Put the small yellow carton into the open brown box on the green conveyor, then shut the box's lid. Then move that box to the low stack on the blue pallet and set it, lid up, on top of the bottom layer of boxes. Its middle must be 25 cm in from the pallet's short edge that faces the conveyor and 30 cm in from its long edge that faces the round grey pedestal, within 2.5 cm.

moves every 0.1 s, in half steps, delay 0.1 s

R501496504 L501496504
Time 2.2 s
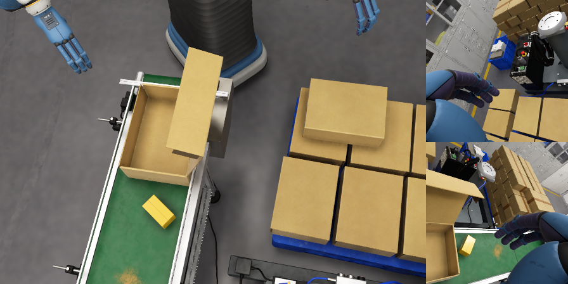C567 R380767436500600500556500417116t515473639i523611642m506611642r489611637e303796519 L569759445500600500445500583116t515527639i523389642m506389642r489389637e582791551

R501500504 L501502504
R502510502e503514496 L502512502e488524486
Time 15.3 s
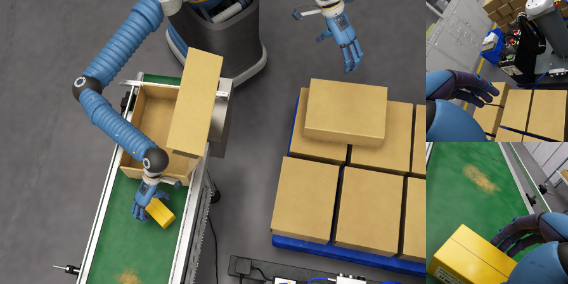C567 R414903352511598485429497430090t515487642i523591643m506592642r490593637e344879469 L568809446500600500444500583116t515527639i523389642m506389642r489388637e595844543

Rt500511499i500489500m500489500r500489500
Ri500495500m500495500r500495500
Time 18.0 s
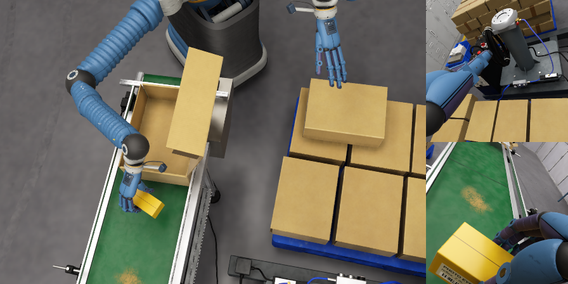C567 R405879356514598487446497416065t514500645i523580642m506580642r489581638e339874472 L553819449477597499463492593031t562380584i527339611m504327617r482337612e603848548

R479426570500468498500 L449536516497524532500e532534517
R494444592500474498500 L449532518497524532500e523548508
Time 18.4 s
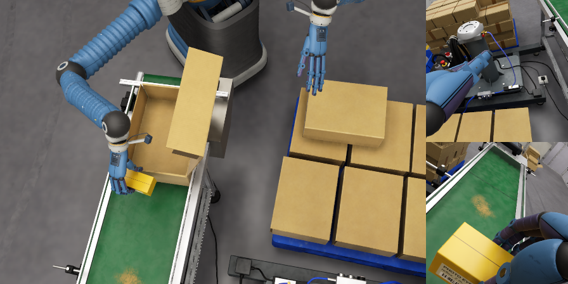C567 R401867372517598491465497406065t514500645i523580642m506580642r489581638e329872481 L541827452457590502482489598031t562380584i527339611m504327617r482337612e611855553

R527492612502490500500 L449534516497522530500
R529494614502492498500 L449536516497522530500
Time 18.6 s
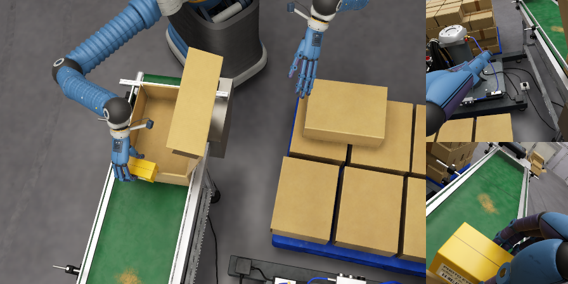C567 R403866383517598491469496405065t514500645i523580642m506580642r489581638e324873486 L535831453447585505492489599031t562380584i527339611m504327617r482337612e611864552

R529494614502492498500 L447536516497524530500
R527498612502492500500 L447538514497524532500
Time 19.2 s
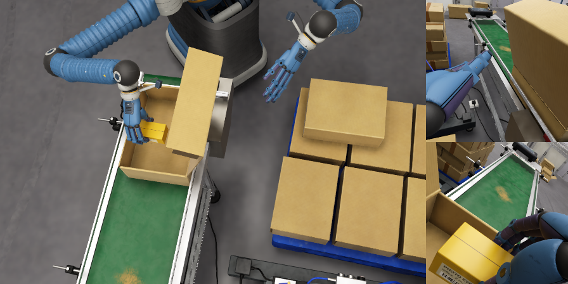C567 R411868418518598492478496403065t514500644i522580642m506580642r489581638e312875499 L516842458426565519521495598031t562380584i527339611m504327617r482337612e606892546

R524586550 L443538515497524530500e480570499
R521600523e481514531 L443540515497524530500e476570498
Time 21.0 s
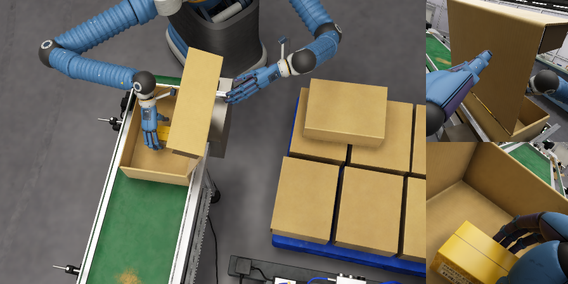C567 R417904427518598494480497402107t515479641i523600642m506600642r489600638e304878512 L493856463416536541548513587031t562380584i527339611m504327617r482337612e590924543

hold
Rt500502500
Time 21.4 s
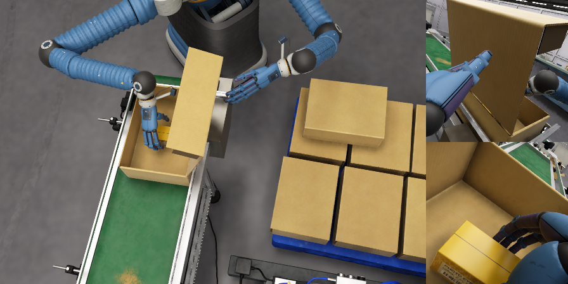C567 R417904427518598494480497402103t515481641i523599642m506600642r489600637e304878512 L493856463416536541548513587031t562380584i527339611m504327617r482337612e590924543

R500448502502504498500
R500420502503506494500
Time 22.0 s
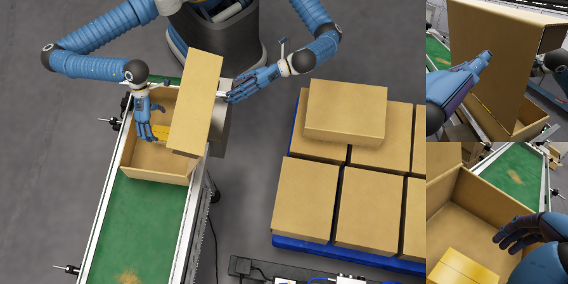C567 R416880427524597497473504404101t515484641i523599642m506600642r489600637e308877506 L493856463416536541548513587031t562380584i527339611m504327617r482337612e590924543

R462422520515524480500t500493499i500508500m500508500r500508500
R454440523516526478500t500492498i500510500m500510500r500510500
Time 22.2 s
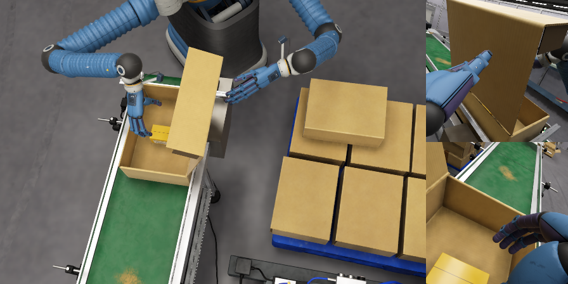C567 R413871429530595500465510407108t515480641i523602642m506603643r489603637e309876504 L493856463416536541548513587031t562380584i527339611m504327617r482337612e590924543

R452452525516526478500
R452462525518526478500e487510518
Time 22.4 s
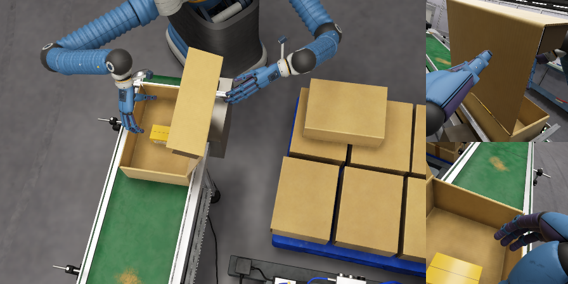C567 R408865431538593502458519411116t515475640i523609642m506609643r489610637e308876506 L493856464416536541548513587031t562380584i527339611m504327617r482337612e590924543

R452468525518526478500
R452470525517526480500
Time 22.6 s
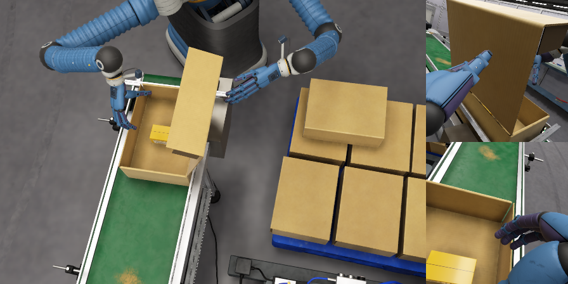C567 R403861433546589504452529417116t515473639i523611642m506611643r489611637e307877508 L493856464416536541548513587031t562380584i527339611m504327617r482337612e590924543

R451472527517528480500
R451470527516526478500
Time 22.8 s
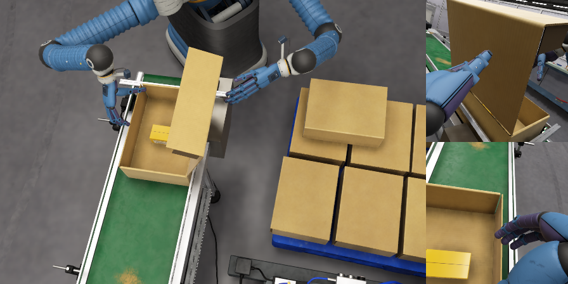C567 R398859436552585505446538425116t515473639i523611642m506611643r489611637e305878511 L493856463416536541548513587031t562380584i527339611m504327617r482337612e590924543

R451470527516526478500
R451470527517526480500
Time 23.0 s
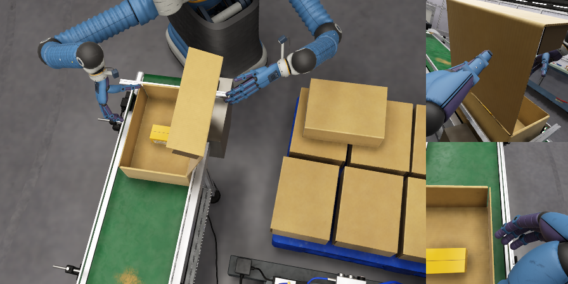C567 R393856438560580505443547433116t515473639i523611642m506611643r489611637e303879514 L493856463416536541548513587031t562380584i527339611m504327617r482337612e590924543

R456472525515524482500
R464476523512518486500
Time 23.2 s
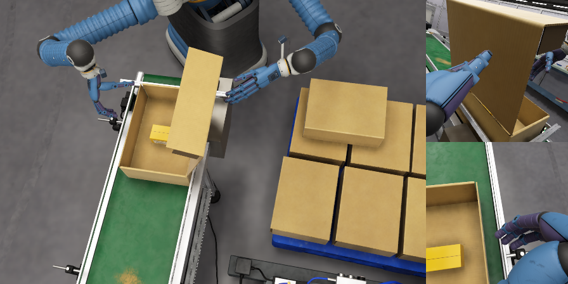C567 R388853441566575504440555442116t515473639i523611642m506611643r489611637e301880518 L493856464416536541548513587031t562380584i527339611m504327617r482337612e590924543

R477482517508512489500 L502496502
R489490508505506495500
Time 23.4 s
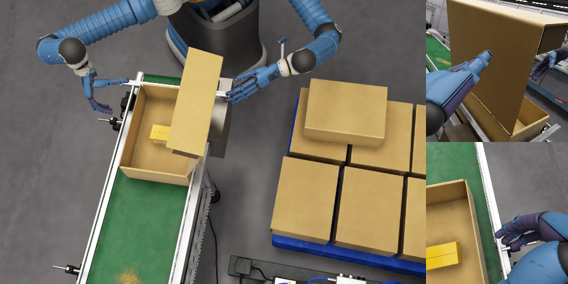C567 R385851442570572502439560448116t515473639i523611642m506611643r489611637e300880520 L493856464416536541548513587031t562380584i527339611m504327617r482337612e590924543

hold
R502496502500500500500
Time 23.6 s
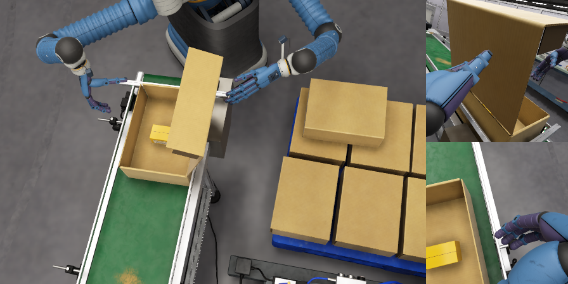C567 R384850443571571502440562450116t515473639i523611642m506611643r489611637e300881521 L493856463416536541548513587031t562380584i527339611m504327617r482337612e590924543

R501494504
hold
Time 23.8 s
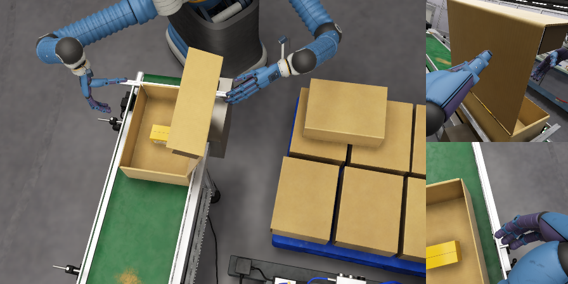C567 R384850443571570502440562450116t515473639i523611642m506611643r489611637e300881521 L493856463416536541548513587031t562380584i527339611m504327617r482337612e590924543

Rt517511504i501507498m500503500
Rt550539502i502522491m500518499r500508499
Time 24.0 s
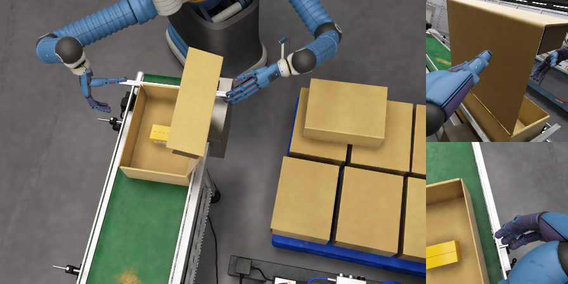C567 R384850443571570502440562450116t515473639i523611642m506611643r489611637e299881521 L493856463416536541548513587031t562380584i527339611m504327617r482337612e590924543

Rt570577484i503533484m499536493r498521495
R500496502t552605458i503536477m498546483r495533490
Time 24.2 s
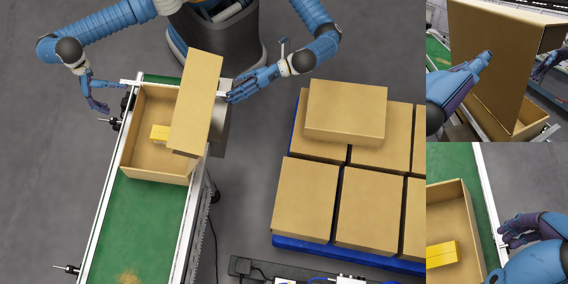C567 R384850443571571502440562450113t550496643i524626637m506623643r489616637e299881521 L493856463416536541548513587031t562380584i527339611m504327617r482337612e590924543

Rt499608445i502526480m498534483r493540479
Rt474572460i501514487m499520486r495524485
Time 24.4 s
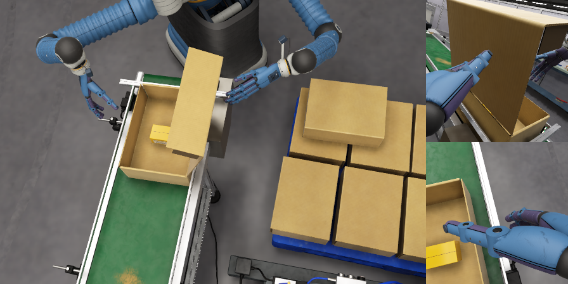C567 R384850443571571502440562450070t594568613i526650622m505655631r486640630e299881521 L493856463416536541548513587031t562380584i527339611m504327617r482337612e590924543

Ri501507492m500508493r498512489
Rt487509496m500506495r499506494
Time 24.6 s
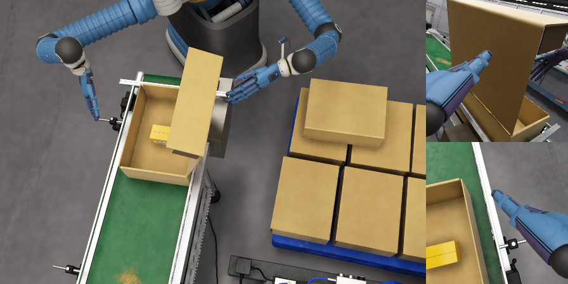C567 R384850443571571502440562450031t570616586i527658614m504666623r482658618e299881521 L493856463416536541548513587031t562380584i527339611m504327617r482337612e590924543

R502496502i500502498m500505496 L497496504
R504496499503504496500m500504497 L479488507
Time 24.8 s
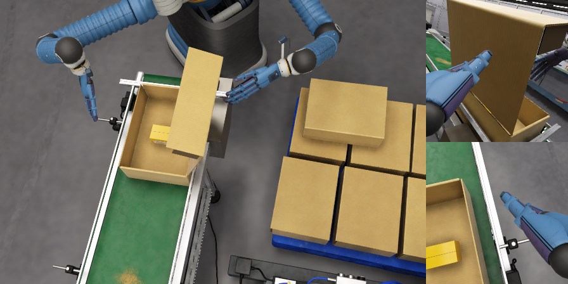C567 R384850443571571502440562450030t563620584i527660611m504670620r482662613e299881521 L493856463416536541548513587031t562380584i527339611m504327617r482337612e590924543

R507494495506510491500r500501499 L456480509
R509494491510516487500r500499500 L435472514498500498500
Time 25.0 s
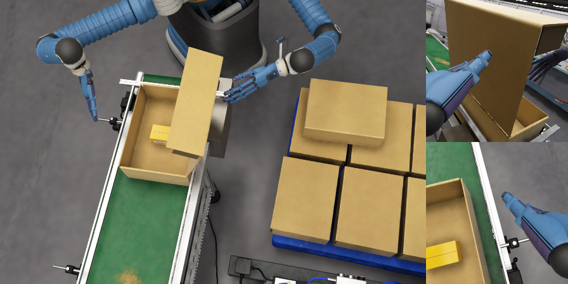C567 R384850442572569502440564452031t562620584i527661611m504672618r481663612e299881521 L490855464416536541548513587031t562380584i527339611m504327617r482337612e589924542

R512494488513522484500 L420468518497498495500
R512494486515524480500 L416468521494500489500
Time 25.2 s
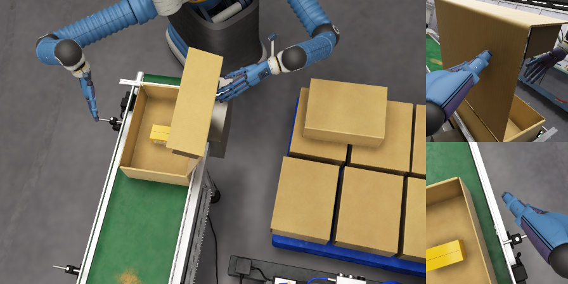C567 R385850441576565500440569459031t562620583i527661611m504673618r481662613e300880521 L483852465417537541548513587031t562380584i527339611m504327617r482337612e587922540

R510494485516524478500 L414474521491502482500e486432472
R508498485515524480500 L413484523489502480500e502414476
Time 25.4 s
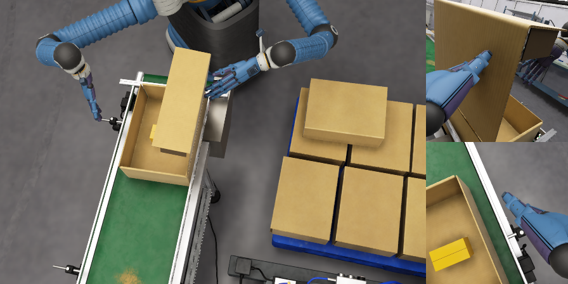C567 R387849439580560496442576469031t562620583i527661611m504672618r481662612e300880520 L474850466419542540549512586032t562380584i527339611m504327617r482337612e584918537

R508500485515526480500 L415494523489502480500e497424479
R508506485515526480500 L418510521489502480500e493428481
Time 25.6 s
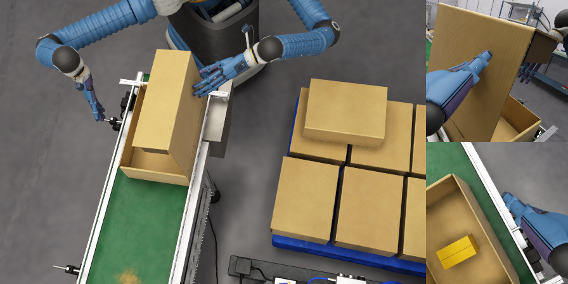C567 R388849437584554492446581479031t562620583i527661611m504672618r481662612e300880520 L464849468422550539550512586032t562380584i527339611m503327617r482337612e585908534

R510508485513524480500 L418520519489504480500m501501501e498414486
R516516490511520481500 L424530518489504480500m502501501e500414490
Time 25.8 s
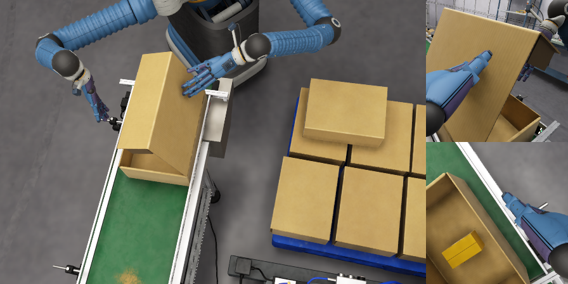C567 R389850434587548487450586489031t562620583i527661611m504672618r481662612e300880521 L456852470427557538552510585032t562380584i527339611m503327617r482337612e584900532

R522524491510516485500 L428540519489504480500m502501501e490424488
R523528494507512491500 L437554516489504480500e489432490
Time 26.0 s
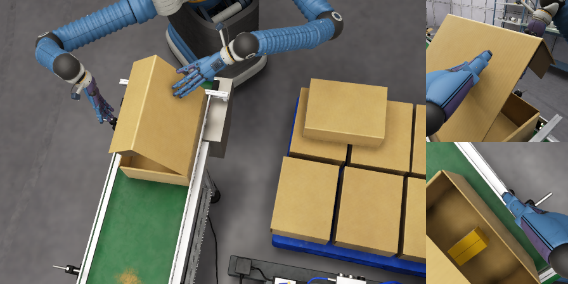C567 R391852433589543483456589496031t562620583i527661611m504672618r481662612e299880523 L448856471432563537554509584032t562380584i527339611m503327616r482337612e585889531

R521524497505508495500 L445562514491506480500m502502502e491426494
R514512502 L458562512491506482500e490434496
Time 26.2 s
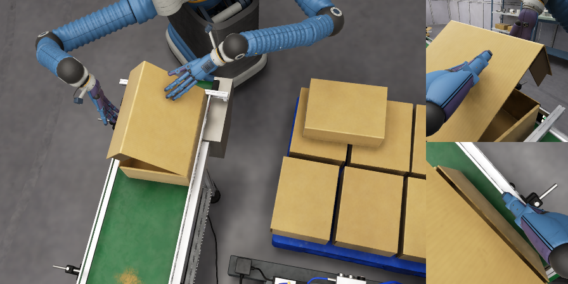C567 R394856432589541481458591501031t562620583i527661611m504672618r481662612e298881524 L441863472437570535556508582032t562380584i527339611m504327616r482337612e584882530

R506500503 L468560509491506482500m501502503e488438498
L479554505492504485500e485460496
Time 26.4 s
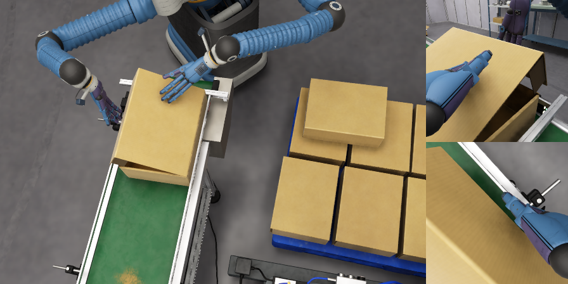C567 R395857432589541480459591502031t562620583i527661611m504672618r481662612e298881525 L437870473443575534558507581031t562380584i527339611m505328618r482336611e584873530

L488540502494504489500m499500500e490468498
L493534503497504493500e492476499
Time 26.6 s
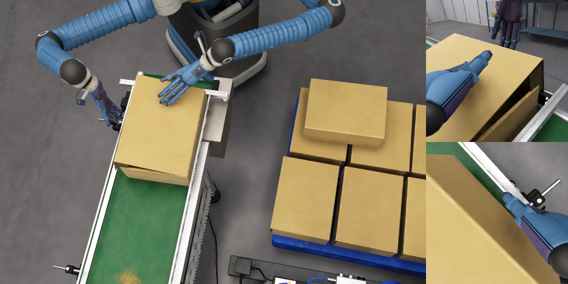C567 R395857432589541480459591502031t562620583i527661611m504672618r481662612e298881525 L436876473447578533559506580031t562380584i527339611m505329619r482336611e583868531

L495526503499502494500r499502502e492482499
L497520504499502494500m500499499e490494496
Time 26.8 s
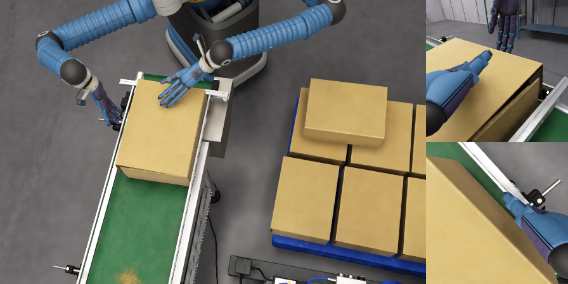C567 R395857432589541480459591502031t562620583i527661611m504672618r481662612e298881525 L435880473449580532560506580031t562380584i527339611m504329618r483336611e584864531

L497518504499502496500r498503502e491506494
L500514502r499503503e489512492
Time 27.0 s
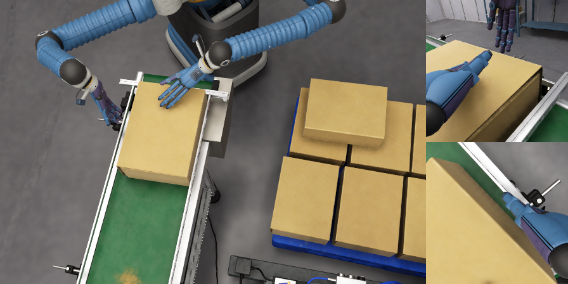C567 R395857432589541480459591501031t562620583i527661611m504672618r481662612e298881525 L435882473451581532561506579031t562380584i527339611m504328618r482336611e583862531

hold
hold
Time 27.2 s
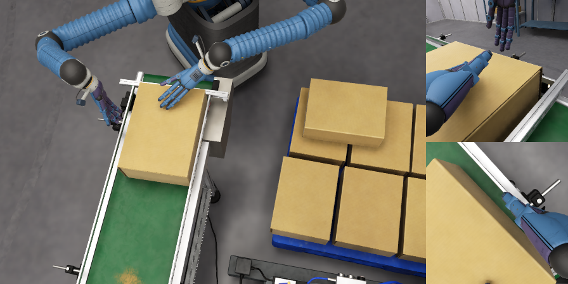C567 R395857432589541480459591502031t562620583i527661611m504672618r481662612e298881525 L435883473451581531561506579031t562380584i527339611m504328617r484336610e583863531

Lr496503504
L499496504
R502498500 L499484504508496501500r496504505
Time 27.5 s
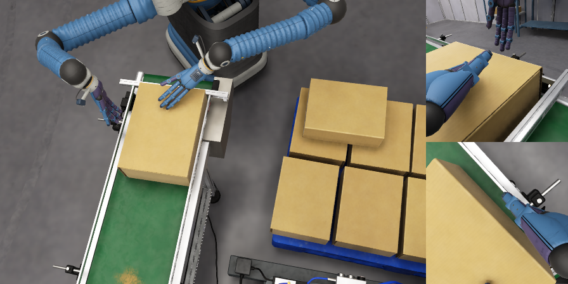C567 R395857432589541480459591501031t562620583i527661611m504672618r481662612e298881525 L435883473451582531561507579031t562380584i527339611m504328618r484336610e584863531

R504500499 L502468502512488504500
R505500497 L504452501517480507500
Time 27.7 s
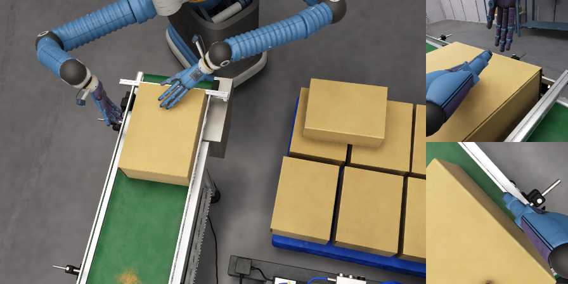C567 R395857432589541480459591502031t562620583i527661611m504672618r481662612e298881525 L435882473450581531560506580031t562380584i527339611m504328618r482337612e584862531

R506500499 L507442497519474511500r499501500e506460511
R506500499 L512448490519472511500r501498498e512464514
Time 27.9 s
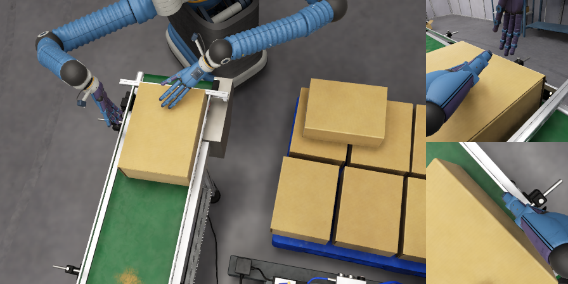C567 R396858431589541480459591502031t562620583i527661611m504672618r481662612e298881524 L435878473446578532554503584031t562380584i527339611m504328618r480340615e584859532

R504502499 L517460484519470511500r502497497
R505504497 L520474475520470513500
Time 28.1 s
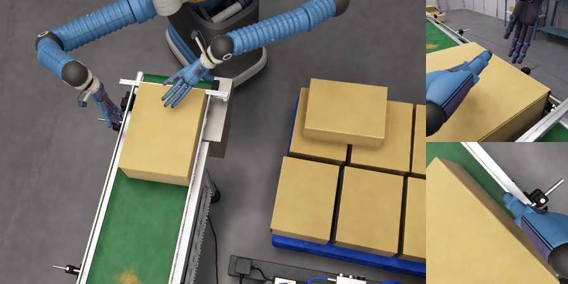C567 R396858431589541480459591501031t562620583i527661611m504672618r481662612e298880524 L436872472439573531545499589031t562380584i527339611m504328618r480339614e586854534

R505502497 L521476471520470513500
R504500499 L521478469519472511500
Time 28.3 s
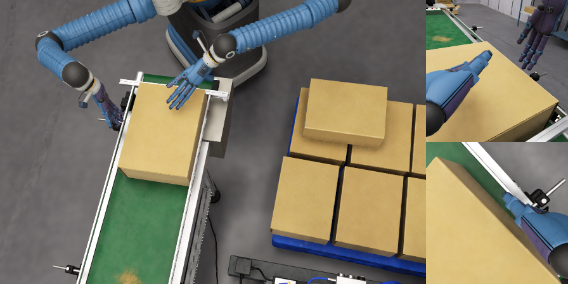C567 R396859430589541480459591502031t562620583i527661611m504672618r481662612e298880524 L437869469432568529535494594031t562380584i527339611m504328618r481337612e588852536

R504500499 L521480467519472511500e505478509
R504502499 L522480463518470513500
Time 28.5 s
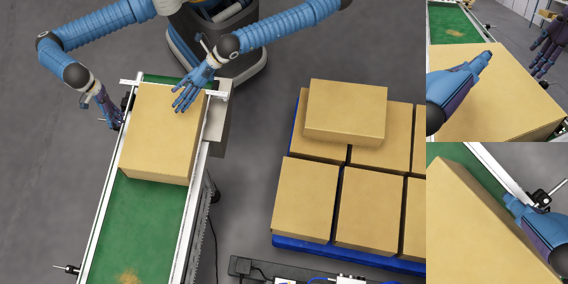C567 R397859430589541480459591502031t562620583i527661611m504672618r481662612e298880524 L439867465426562526525489596031t562380584i527339611m504328618r482337612e589850538

R504502499 L522478463519470511500
R504502499 L522482461519470511500
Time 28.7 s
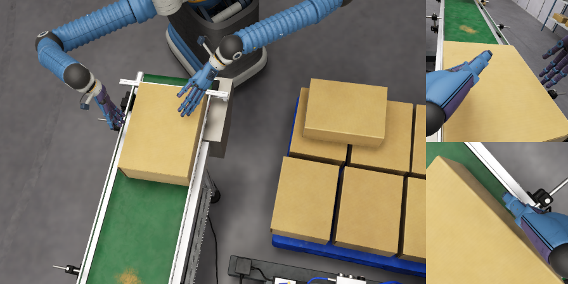C567 R397860429589541480459591501031t562620583i527661611m504672618r481662612e298880524 L442865461421557522515483597031t562380584i527339611m504328618r482337612e591846539

R505500497 L523480459519470511500
R505500497e503506492 L523478457517472511500e491476503
